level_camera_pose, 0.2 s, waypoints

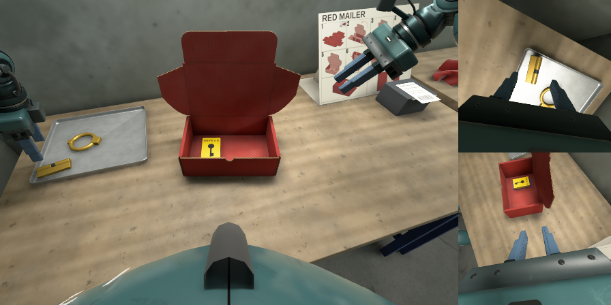R 266 263 459, -61 78 8, 0 -10 99, 30. L -480 391 373, -15 99 -7, -47 -1 88, 65. Base. Head 0 48. Camera 1266, 0 74 67, 100 0 0
R566566365439578508500490599030 L380598343485599493453499588065 B500500500 E500500

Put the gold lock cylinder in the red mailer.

R567566365 L379609343485599493455499589043 E503496
